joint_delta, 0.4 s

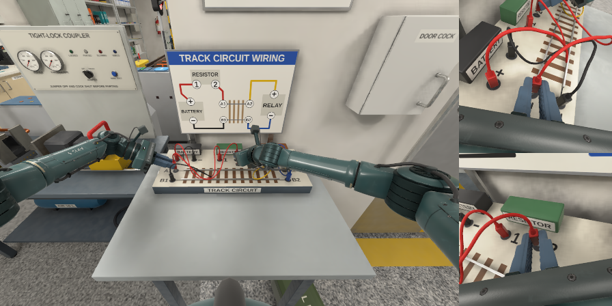R joints 73 26 -91 78 -145 31 50, 670 -34 895, 73 42 -54, 50 -87 1, 12. L joints 73 40 -85 50 -37 66 -90, 611 214 896, 15 -82 -55, -98 -18 0, 12. Torso joints 376. Base. Head 0 37. Camera 116 0 1318, 80 0 -60, 0 -100 0

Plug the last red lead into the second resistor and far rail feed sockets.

R485494502484488489501488 L487489503481502501485488 B500500500
